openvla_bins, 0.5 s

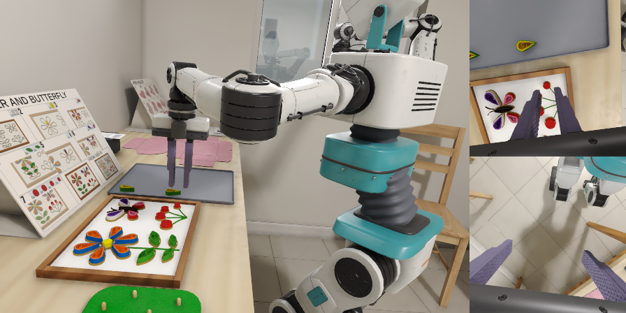R 376 -207 1159, -9 96 28, -75 12 -65, 128. L -141 64 754, -9 95 29, 100 9 2, 25. Base. Camera 370, 9 -96 -28

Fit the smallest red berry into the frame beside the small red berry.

128 128 128 128 128 128 255 160 55 105 129 128 127 235 128 128 128
